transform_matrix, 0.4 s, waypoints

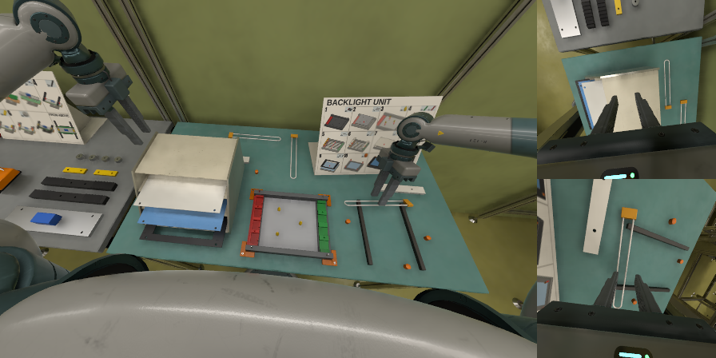R 452 -358 61, -37 -1 -93, -92 -13 37, 38. L 477 418 267, 0 0 -100, 100 0 0, 40. Base. Head 6 57. Camera 125 7 638, 54 5 -84, 10 -100 0
right matrix: 0.123 -0.922 -0.368 0.452 -0.992 -0.129 -0.007 -0.358 -0.041 0.366 -0.930 0.061; gripper: 0.038
left matrix: -0.004 1.000 0.003 0.477 1.000 0.004 -0.001 0.418 -0.001 0.003 -1.000 0.267; gripper: 0.040
base: 0.000 0.000 0.000
head: 0.099 0.999

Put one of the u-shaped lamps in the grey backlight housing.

right matrix: 0.131 -0.920 -0.368 0.453 -0.990 -0.137 -0.011 -0.358 -0.041 0.366 -0.930 0.024
left matrix: -0.004 1.000 0.003 0.477 1.000 0.004 -0.002 0.419 -0.002 0.003 -1.000 0.267
head: 0.097 0.997
